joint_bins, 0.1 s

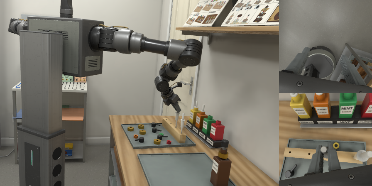R joints 83 75 -120 124 -41 -59 -27, 439 -507 176, 55 -34 -77, -53 -85 0, 11. L joints 102 69 -115 109 -76 0 -6, 427 483 234, 0 0 -100, 70 -72 0, 68. Torso joints 870. Base. Camera -993 -975 598, 87 44 -22, 47 -88 7

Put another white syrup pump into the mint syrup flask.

139 130 133 135 102 136 145 0 128 128 128 128 128 128 128 157 128 128 128 128
